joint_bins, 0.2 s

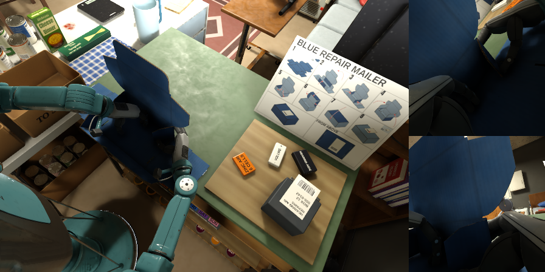R joints 19 25 -27 79 120 -29 -40, 520 -95 24, 12 89 -44, 93 6 37, 48, tips 17 17 125, 21 81 126, 4 79 125. L joints 42 17 -59 101 17 -75 40, 475 14 17, 0 0 -100, -92 39 0, 65, tips 14 -6 124, 21 -89 125, 4 -84 124. Torso joints 334. Base. Camera 244 -395 720, 45 23 -86, 59 -80 9

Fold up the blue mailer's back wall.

128 124 131 121 129 124 121 121 128 127 128 128 128 128 128 127 128 128 128 128 128 128 128 128 166 128 128 128 128 128 128 128 128 128 128 128 128 128
